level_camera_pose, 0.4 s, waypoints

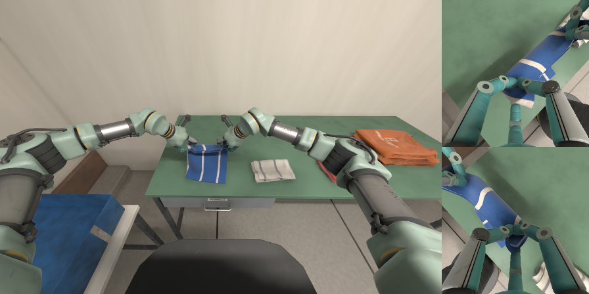R 16 466 527, -40 82 41, 91 29 31, 3, tips 0 -10 144, 6 -2 141, -10 6 144. L -139 466 528, 41 81 41, 90 -30 -31, 2, tips 0 11 144, 6 -1 143, -9 -5 144. Base. Head 0 42. Camera 1464, 0 67 74, 100 0 0
R504617382460582541591529531003t500500500i500500500m500500500 L465617382541581541590470469002t500500500i500500500m500500500 B500500500 E500500

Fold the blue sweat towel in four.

R504624390459580544591530529030t500526481i471489475m533481470 L465624390541580544591470471031t500473480i470514471m533519469
